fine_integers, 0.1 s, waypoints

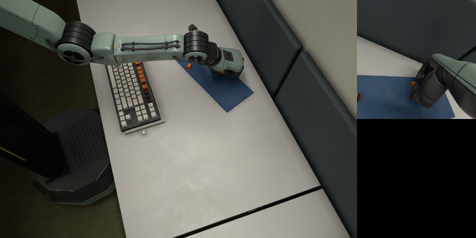R 750 -302 824, 4 17 -98, 95 -31 -2, 6, tips 22 39 129, 24 74 131, 8 52 89, -13 48 80. Camera 370 -762 1620, 16 41 -90, 89 -46 -5
74968,-30171,82413,-24460,-17683,-1984,553,2226,3862,12856,2360,7448,13101,790,5203,8927,-1315,4803,7966

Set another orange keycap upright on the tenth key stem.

74644,-29796,82589,-27249,-13427,-2295,537,2230,3797,12864,2332,7410,13092,786,5253,8860,-1314,4802,7977
